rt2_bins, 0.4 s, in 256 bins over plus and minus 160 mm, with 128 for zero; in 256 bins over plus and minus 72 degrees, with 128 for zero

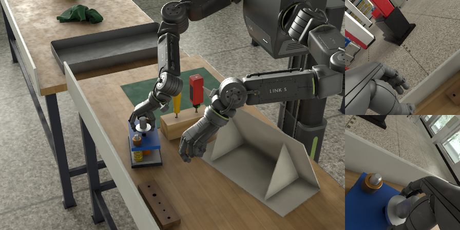R 557 28 104, -2 1 -100, 90 -42 -2, 47, tips 13 10 104, 20 69 105, 5 70 105, -8 34 52, -18 33 47. L 524 449 296, 0 0 -100, -100 -10 0, 24, tips 13 -21 105, 20 -58 106, 5 -58 105, -9 -34 55, -19 -34 49. Base. Camera 874 1370 1093, -25 -79 -56, -95 31 -1

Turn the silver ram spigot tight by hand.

0 128 128 129 128 127 104 85 128 120 128 128 133 128 128 133 128 128 128 129 128 128 128 128 128 128 128 128 128 179 128 128 128 128 128 128 128 128 128 128 128 128 128 128 128 128 128 128
